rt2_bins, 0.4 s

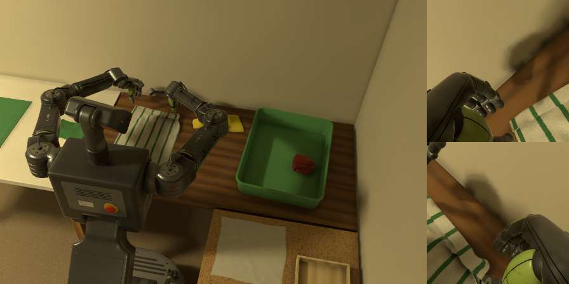R 651 -76 858, 1 0 -100, 99 15 1, 37, tips 15 21 125, 21 73 125, 4 73 126, -13 74 122, -27 75 109. L 685 125 857, 0 0 -100, -99 14 0, 37, tips 15 -21 124, 21 -73 126, 4 -73 125, -12 -73 122, -27 -75 110. Base. Camera -832 -498 2248, 68 11 -72, 18 -98 2

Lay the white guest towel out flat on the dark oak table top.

0 69 128 127 129 128 124 155 128 128 128 128 128 128 128 128 128 128 128 128 128 128 128 63 131 126 129 130 132 156 128 128 128 128 128 128 128 128 128 128 128 128 128 128 128 128 128 128
